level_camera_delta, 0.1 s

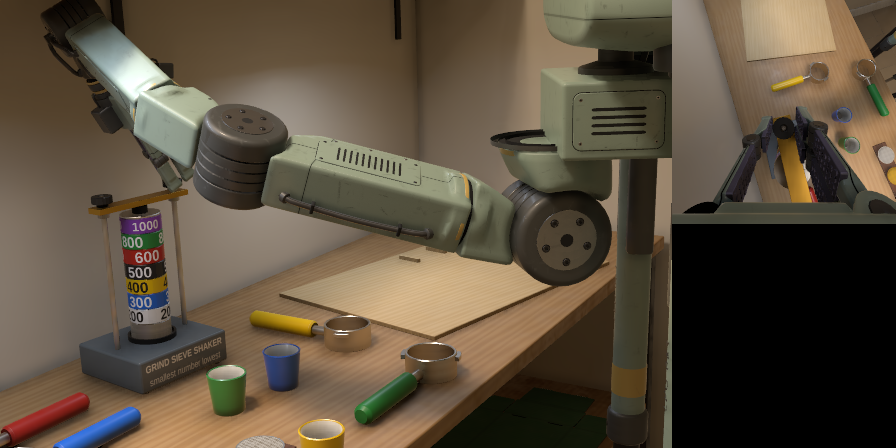R -250 227 1332, 39 88 28, 59 -1 -81, 29. Base. Camera 509, -1 23 97, 100 5 0

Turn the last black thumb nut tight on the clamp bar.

R500500500500489501508 B500500500
